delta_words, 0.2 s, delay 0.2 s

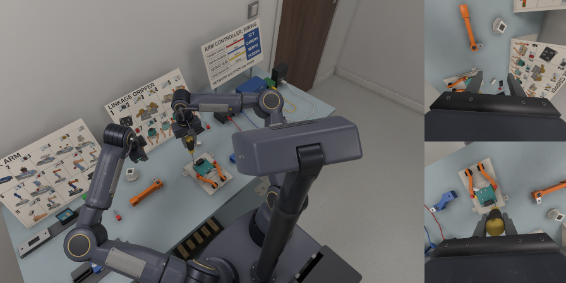R -144 808 681, 1 100 -3, -91 -1 -42, 33. L -321 752 599, -2 90 43, -48 -39 79, 55. Base. Camera 1007, -5 76 65, 100 6 0

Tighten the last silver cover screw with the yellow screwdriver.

R down 7 away 1 cw 31 close 33 L right 0
